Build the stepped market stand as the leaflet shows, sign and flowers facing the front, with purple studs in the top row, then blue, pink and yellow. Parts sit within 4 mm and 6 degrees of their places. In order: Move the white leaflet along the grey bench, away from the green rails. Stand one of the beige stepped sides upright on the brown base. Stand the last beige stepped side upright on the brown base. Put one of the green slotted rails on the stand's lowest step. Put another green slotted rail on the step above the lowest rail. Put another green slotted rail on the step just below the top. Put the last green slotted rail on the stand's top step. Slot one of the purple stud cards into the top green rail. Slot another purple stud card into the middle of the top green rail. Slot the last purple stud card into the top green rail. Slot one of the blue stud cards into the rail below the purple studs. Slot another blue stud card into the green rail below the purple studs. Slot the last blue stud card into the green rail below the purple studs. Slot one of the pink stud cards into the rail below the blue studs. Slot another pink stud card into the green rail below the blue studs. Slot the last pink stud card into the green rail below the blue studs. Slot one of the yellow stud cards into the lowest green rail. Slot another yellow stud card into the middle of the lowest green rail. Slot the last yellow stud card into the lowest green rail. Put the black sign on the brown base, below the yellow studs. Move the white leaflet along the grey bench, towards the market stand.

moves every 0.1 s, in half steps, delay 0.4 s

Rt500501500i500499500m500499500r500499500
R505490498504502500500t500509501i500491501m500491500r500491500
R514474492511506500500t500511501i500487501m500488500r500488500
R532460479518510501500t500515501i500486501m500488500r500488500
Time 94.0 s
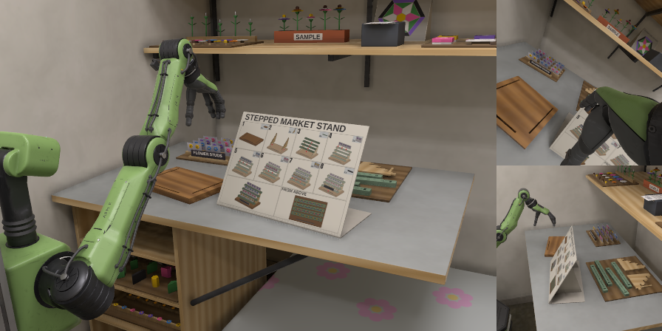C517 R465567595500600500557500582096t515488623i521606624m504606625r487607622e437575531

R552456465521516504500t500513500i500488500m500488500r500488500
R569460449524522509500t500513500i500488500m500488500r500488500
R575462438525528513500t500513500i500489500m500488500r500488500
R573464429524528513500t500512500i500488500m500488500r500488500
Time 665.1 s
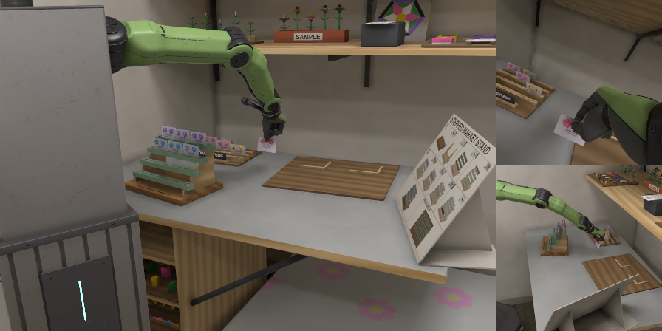C517 R515602666483596522546488588000t521547621i521558625m506534578r490533567e490517579

R451470553504494486500
R430474557507496478500
R408480556513496472500
R391486547516496470500
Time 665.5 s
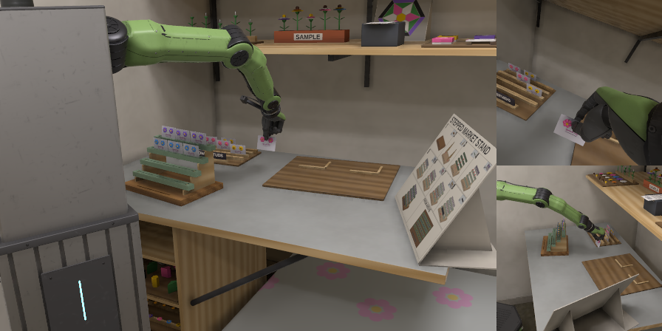C517 R513600668484596522545487588000t521547621i521558625m506534578r490533567e489516580

R388490528517496471500
R389490508518494473500
R393486489520496477500
R397480472521496478500
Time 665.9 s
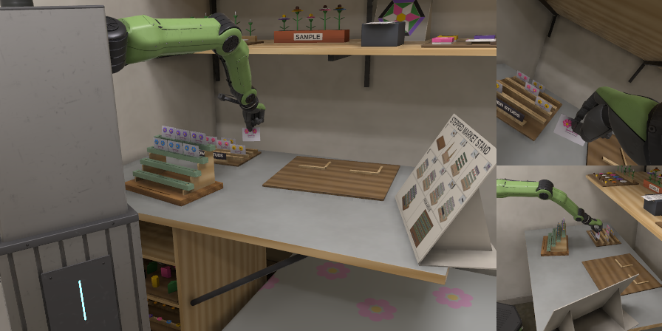C517 R497595681500596528539474588000t521547621i521558625m506534578r490533567e482509589

R405470457519498480500
R414462443521500481500
R424452428519502485500
R435442419516504488500
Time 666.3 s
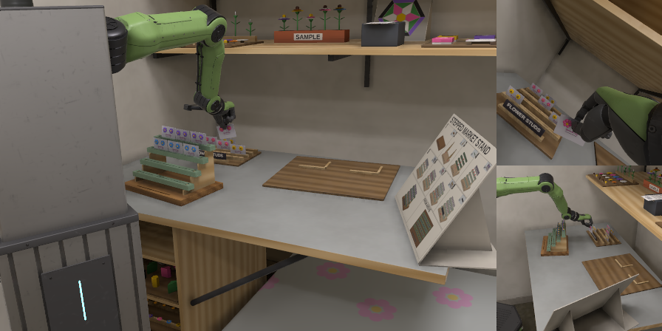C517 R474593682517589542529455584000t521547621i521558625m506534578r490533567e472503598

R449434411513510494500
R459432407508512500500
R457436407502510514500
R446446414494508527500
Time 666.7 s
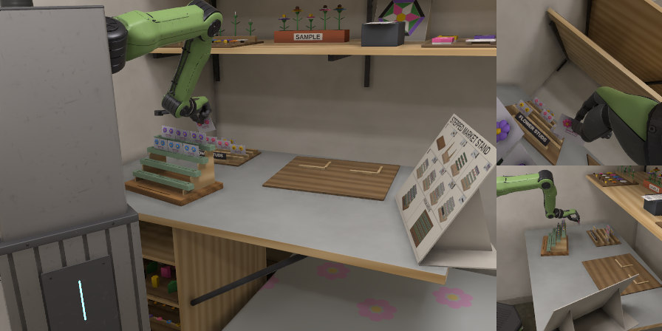C517 R456583668528579554522440577000t521547621i521558625m506534578r490533567e469499600

R434460439493498534500
R424472464495490537500
R434482484499488528500
R451486496500490518500
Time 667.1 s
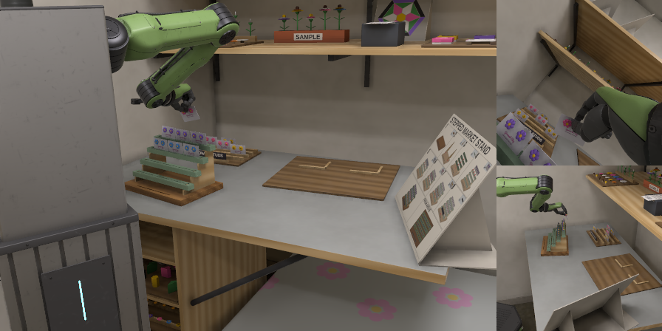C517 R446569648529579555531439572000t521547621i521558625m506534578r490533567e481502590

R473492500501494510500
hold
R500498500501498501500
hold
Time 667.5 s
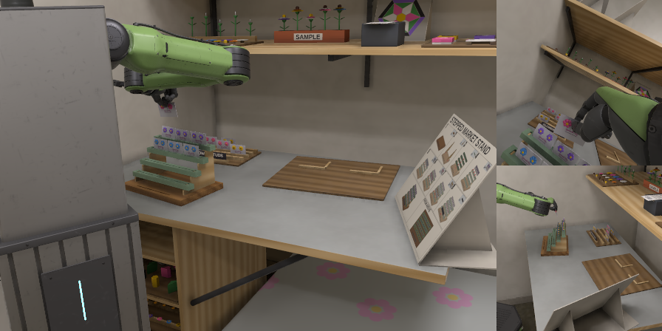C517 R431564640507585552539449577000t521547621i521558625m506534578r490533567e489528576

R499500501
R499502501
R500510500e500510500
R500526500e500526500
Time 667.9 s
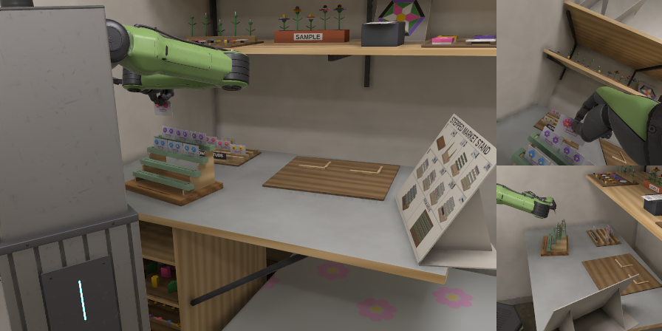C517 R429563640504585553539450577000t521547621i521558625m506534578r490533567e489532576

R500542500e500536500
R500550500e500540500
R499550499e500544500
R499542499e499550499
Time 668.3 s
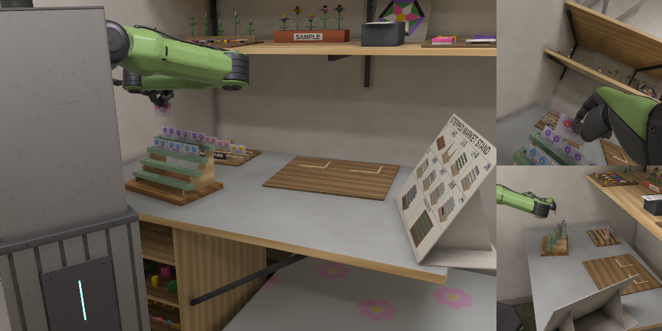C517 R429565640503585553539450577000t521547621i521558625m506534578r490533567e489532576

R497528500e499548499
R497512500e499526499
Re500502500
hold
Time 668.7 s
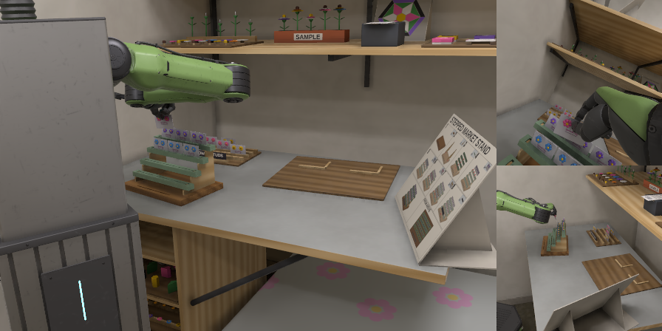C517 R429575640503585553539450577000t521547621i521558625m506534578r490533567e489540576

hold
hold
R485510498498494507500
R468522494496486514500
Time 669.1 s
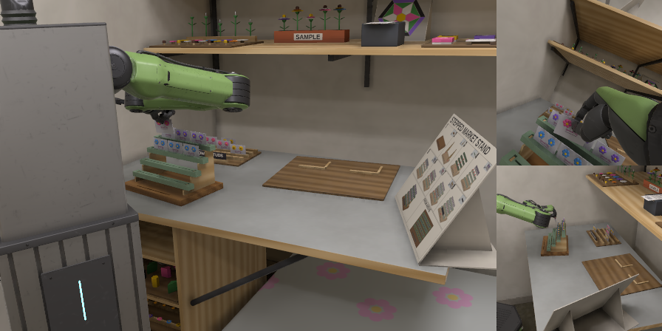C517 R428578640503585553539450577000t521547621i521558625m506534578r490533567e489546576

R452532489495480521500
R443538481493476528500
R436548468488476535500
R443554457484480536500
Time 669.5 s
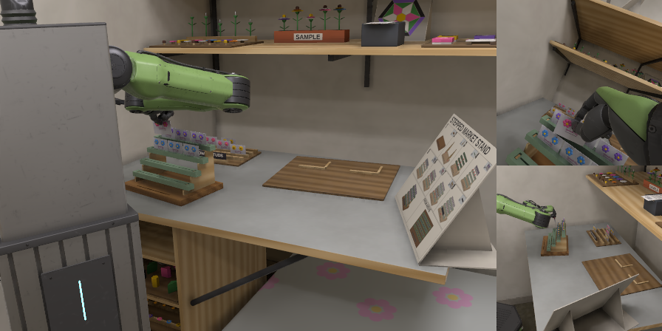C517 R426579640498585552538452579000t521547621i521558625m506534578r490533567e489547575

R489556458482500519500
R542554463483520496500
R575540473488532481500
R592524479492536470500
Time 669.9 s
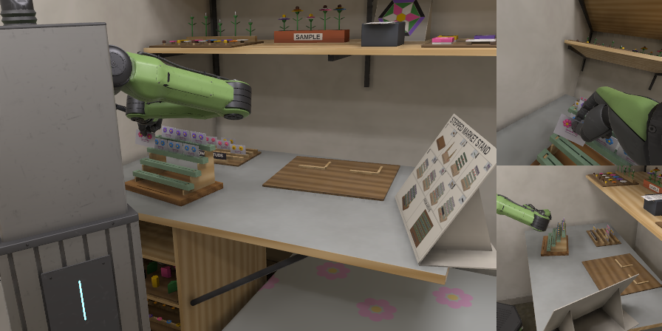C517 R413588634472585543534466588000t521547621i521558625m506534578r490533567e490550572

R599510481495536464500
R600504480498536464500
R580502481501526472500
R555504486502516482500
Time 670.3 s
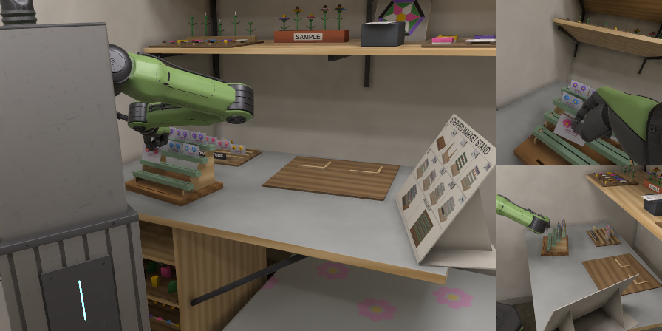C517 R423598627481590538546474585000t521547621i521558625m506534578r490533567e491552568

R529504493
R512506495
hold
hold
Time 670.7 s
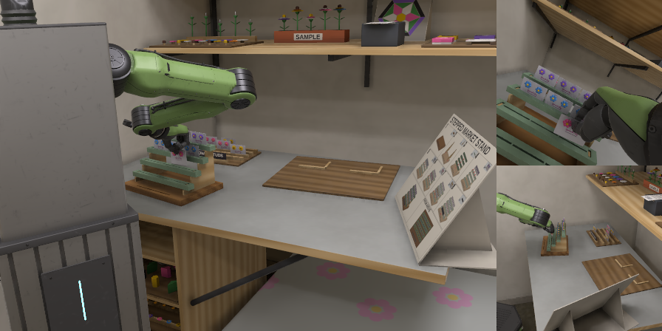C517 R442599623509592539557463574000t521547621i521558625m506534578r490533567e492543572

hold
R500504500500498500500
R500506500
R500506500
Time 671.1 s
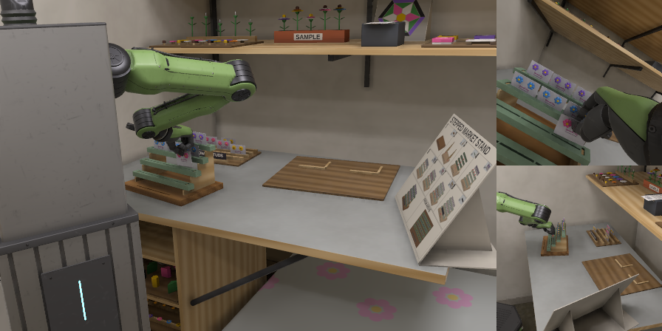C517 R445600622512591539557462572000t521547621i521558625m506534578r490533567e492538574

R499506501499500501500
R499506501
R497504500499500501500
R496504501499500501500
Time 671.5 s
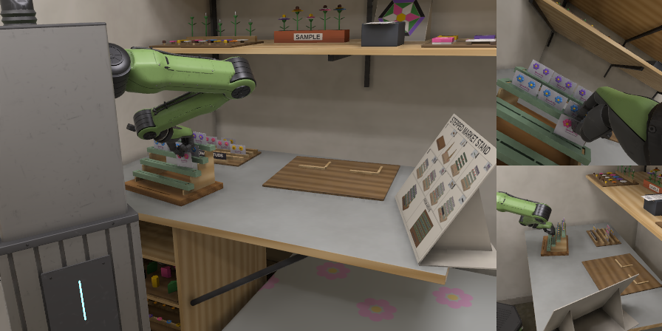C517 R445601622512591539557462573000t521547621i521558625m506534578r490533567e492536575

R497502503500500503500
R503502500506500503500
R504504496508500506500
R503506497508502506500
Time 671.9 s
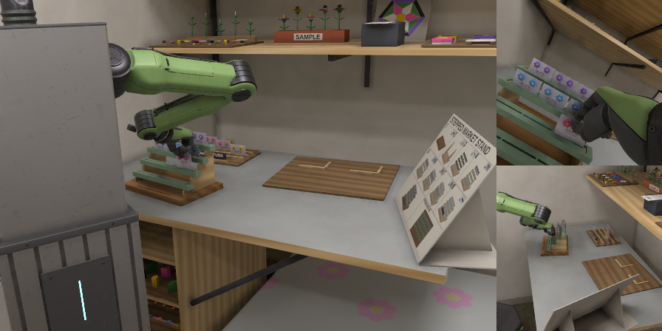C517 R445603623511592538557463574000t521547621i521558625m506534578r490533567e492538574

R506506500506502503500
R506502500503502500500
hold
hold
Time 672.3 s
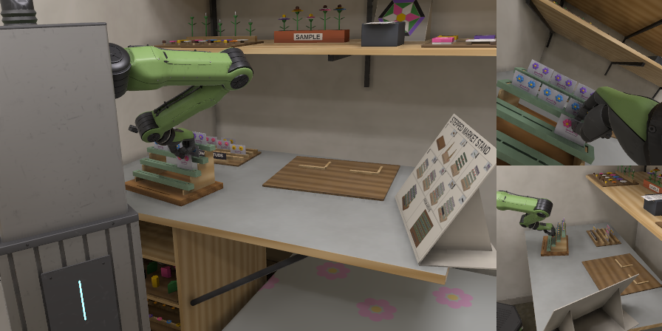C517 R445603623507591541558462572000t521547621i521558625m506534578r490533567e489531580

hold
hold
R500506500e497506503
R500514500e497512503
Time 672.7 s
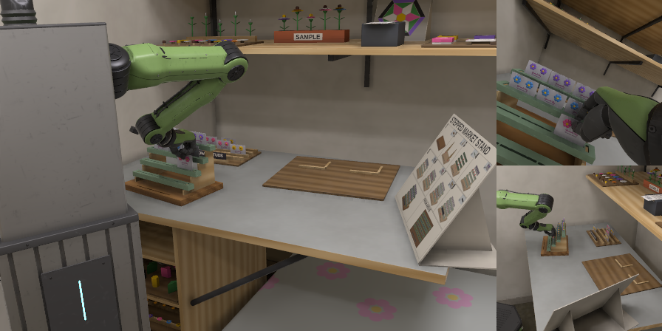C517 R446604623507590543559461571000t521547621i521558625m506534578r490533567e486527585

R500514500e499516501
Re500508500
R499500499
hold
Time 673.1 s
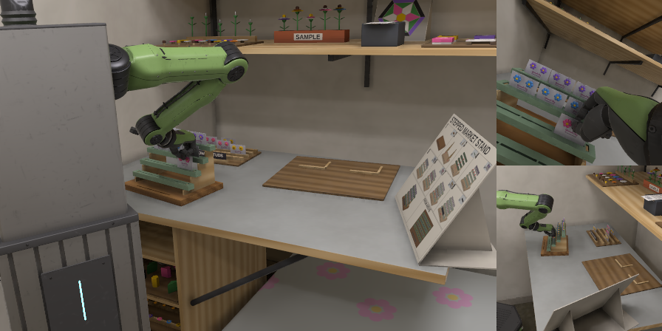C517 R446605623507590543559461571000t521547621i521558625m506534578r490533567e486527585

hold
Rt501494502i500498500
Rt502483505i501497500
Rt502475506i501495500
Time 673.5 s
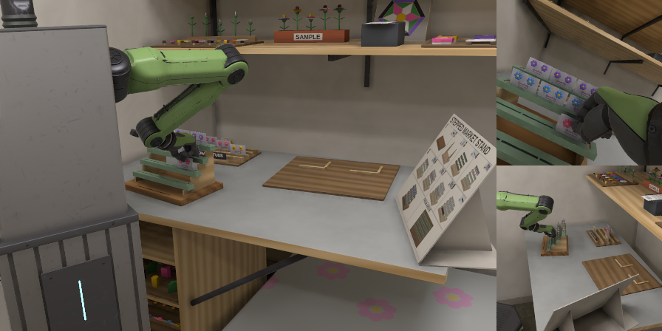C517 R446606623507590543559461571000t521547621i521558625m506534578r490533567e486529585

Rt502474504
Rt499493501i500500499
Rt498509499i500502500
Rt497515498
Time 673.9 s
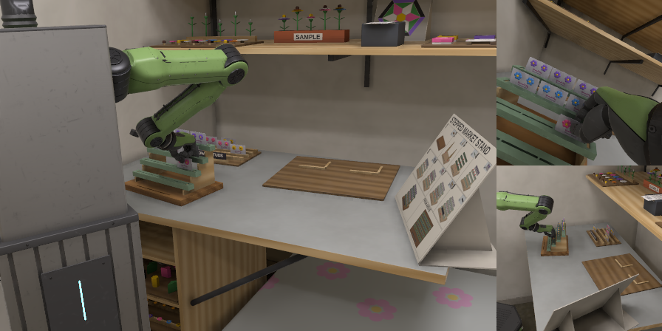C517 R446606623507590543559461571000t523538624i521556625m506534578r490533567e486529585

Rt498512499
hold
Rt499503500
hold
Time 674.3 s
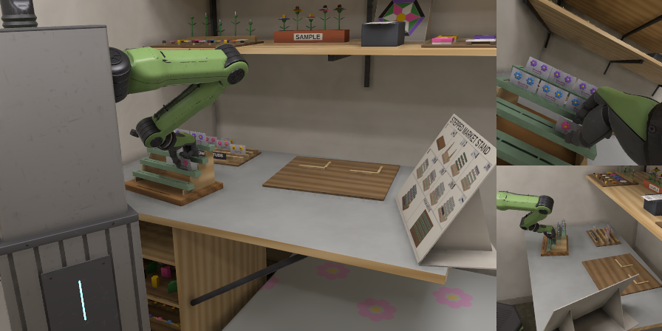C517 R446606623507590543559461571001t522528626i522555625m506534578r490533567e486529585

hold
hold
R500492500501502499500
R499484499502504496500
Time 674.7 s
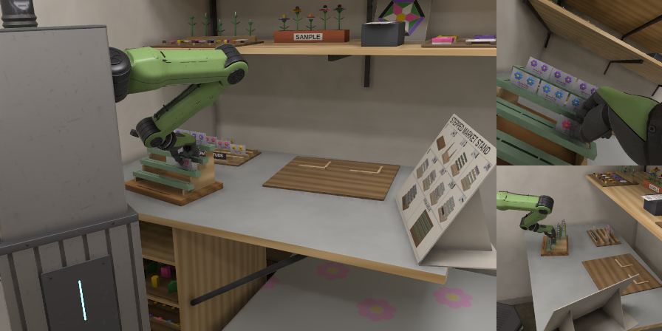C517 R446606623507590543559461571000t520537625i522556626m506534578r490533567e486529585

R501484501502504496500e515520478
R504488507503502497500
R507492510503502497500
R504498507
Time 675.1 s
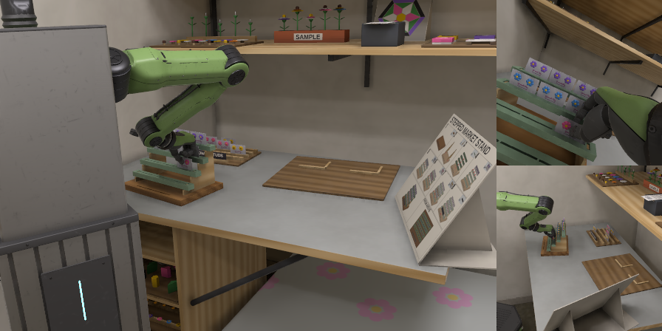C517 R446605623508590544560461570000t520537625i522556626m506534578r490533567e486529584

R503500503
R501500501500500500500
R497502497
R495506494499498501500e497494506
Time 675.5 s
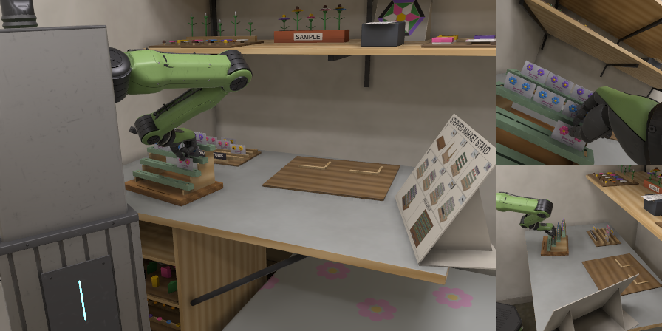C517 R447603624511589545560458568000t520537625i522556626m506534578r490533567e489532581

R495506494498498504500e494488508
R496502496
R496502496499498501500
R496502496
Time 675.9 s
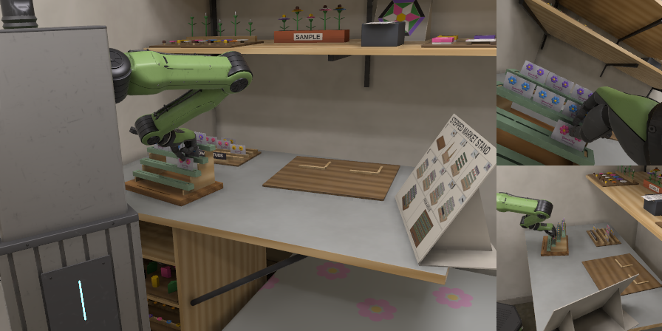C517 R447603624511589545560458568000t520537625i522556626m506534578r490533567e489533580

R497500497
R499498499
R499492499501502499500
R499486499
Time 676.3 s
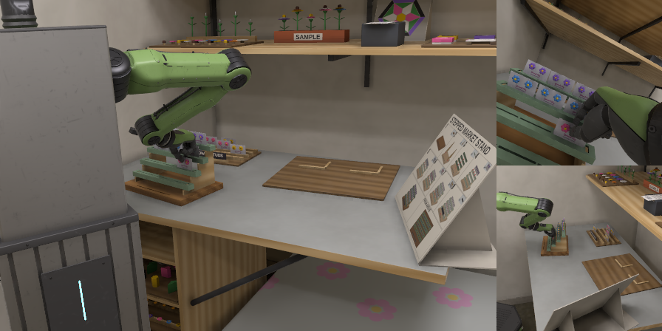C517 R446604623509589544560460569000t520537625i522556626m506534578r490533567e488531582

R496480496500504497500
R495476494499504496500
R496484496
hold
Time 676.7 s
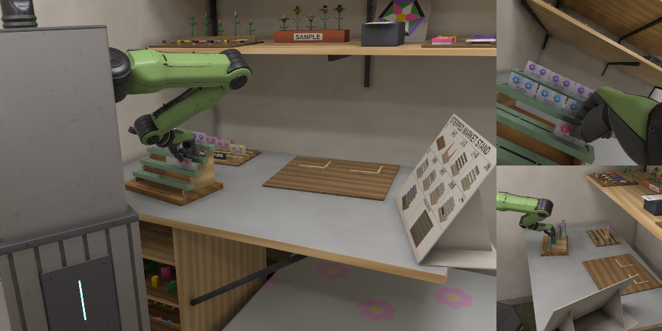C517 R446603623509589544560460569000t520537625i522556626m506534578r490533567e488532581

hold
hold
hold
R500494500
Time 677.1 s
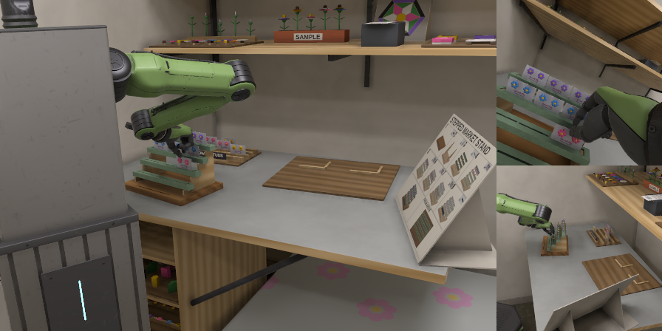C517 R445599622512589543561459568000t520537625i522556626m506534578r490533567e491538576

R500482500e500488497
R500470500e501470499
R500468500e500464500
R500478500e500476500
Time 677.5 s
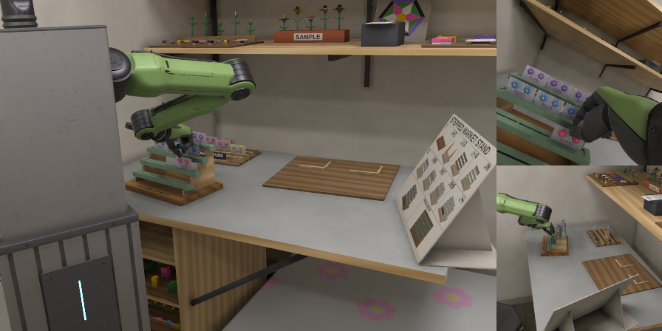C517 R445599622512589543561459568000t520537625i522556626m506534578r490533567e491538576

hold
hold
hold
hold
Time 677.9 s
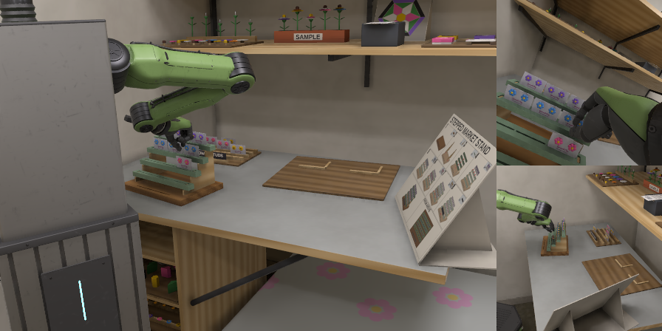C517 R445593622512589543561459568000t520537625i522556626m506534578r490533567e491533576

R498482513504502496500
R497462530507502493500
R491448546510502493500
R484440560510502496500
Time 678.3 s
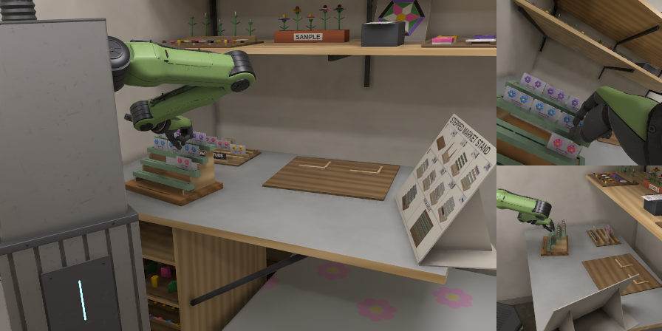C517 R445593622512589543561459568000t520537625i522556626m506534578r490533567e491532576

R472448576510500508500
R458462591506496519500
R452476602502496523500
R452488605497496521500
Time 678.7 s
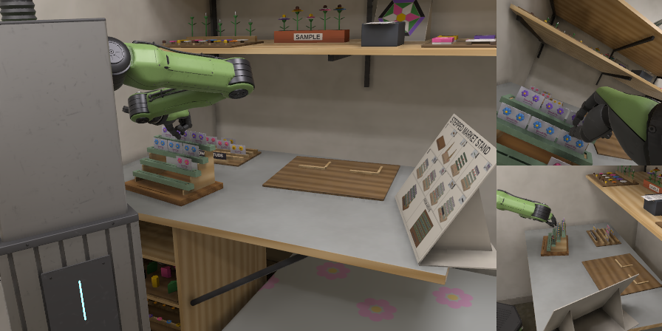C517 R444584630516586548560453565000t520537625i522556626m506534578r490533567e491536575

R461502589493496517500
R477514564492498510500
R491520535494498505500
R499520514
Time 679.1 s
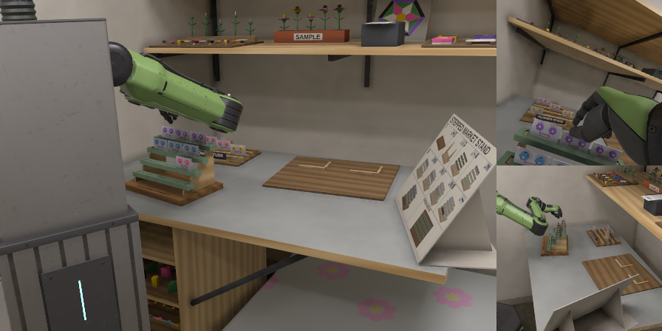C517 R434577650504587549565461565000t520537625i522556626m506534578r490533567e482560574

R503512503
R501504499500500500500
hold
hold
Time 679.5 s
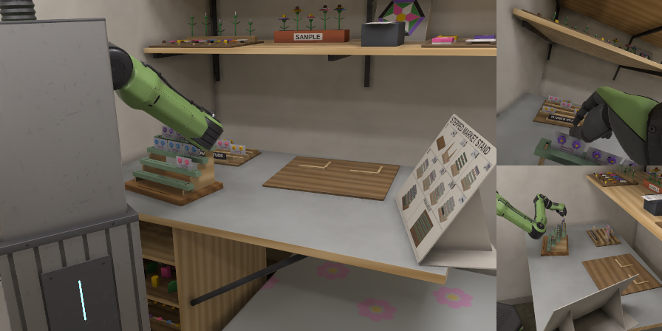C517 R429580662497590544566469568000t520537625i522556626m506534578r490533567e467573579

R500498500
R500496500
hold
R499498501
hold
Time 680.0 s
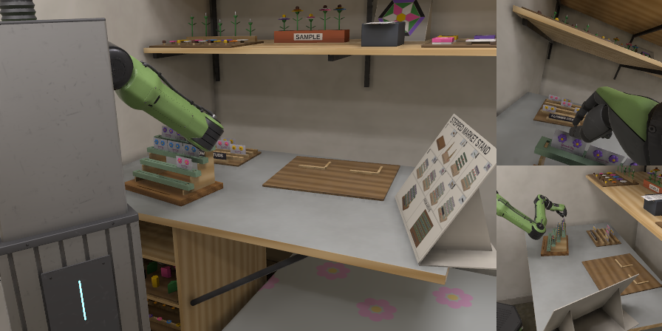C517 R429581662497590544566469568000t520537625i522556626m506534578r490533567e467573579

hold
hold
R500510500e501508499
R500524500e501522499
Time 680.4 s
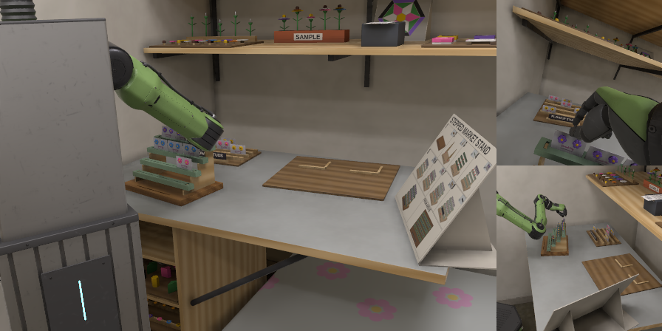C517 R429581662497590544566469568000t520537625i522556626m506534578r490533567e467573579

R500530500e500532500
R500524500e501528501
R499512499e500514500
Rt500500499e500504500
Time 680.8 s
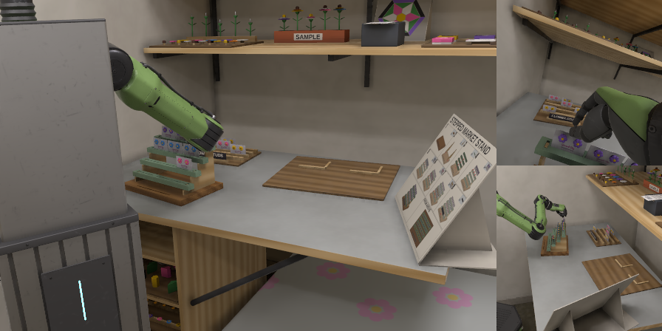C517 R429582662497590544566469568000t520537625i522556626m506534578r490533567e467573579

hold
hold
hold
R497498497
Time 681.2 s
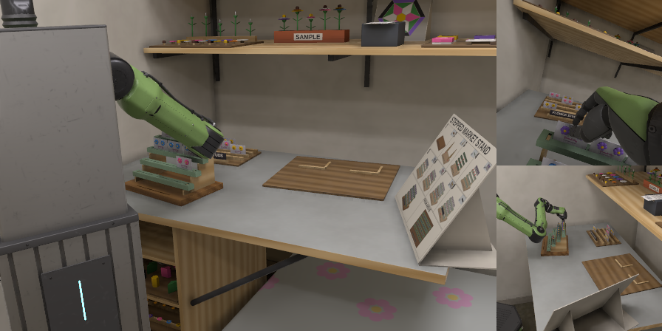C517 R429587662497590544566469568000t520537625i522556626m506534578r490533567e467579579

R493498493
R493500493
R495502494500500500500
R496500496
R496500496500500500500
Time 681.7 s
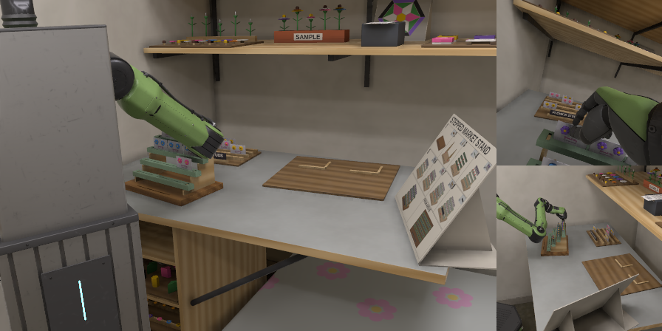C517 R429587662497590544566469568000t520537624i522556626m506534578r490533567e467579579

hold
R497500500500500500500
R497494500
R499486499
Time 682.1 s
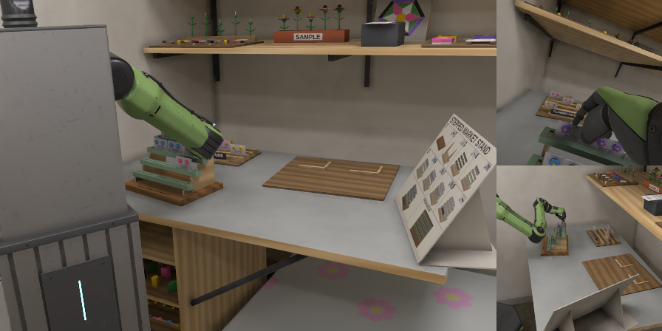C517 R428587661497590543566470569000t520537624i522556626m506534578r490533567e467579579

R496478496501502499500
R497474497
R511478509503502494500
R528484526506502492500
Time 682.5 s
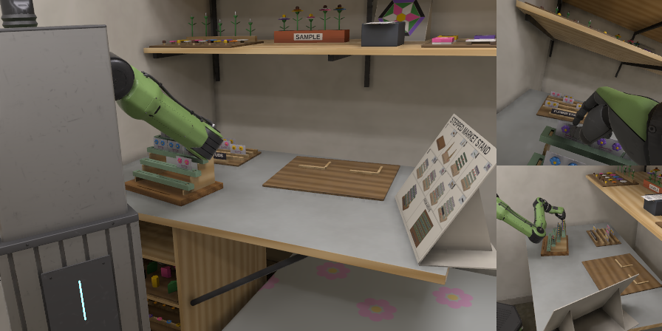C517 R428586660496590543566470569000t520537624i522556626m506534578r490533567e467579579

R549502545508502490500
R566520559510500491500
R582532567513498491500
R594536569515496492500
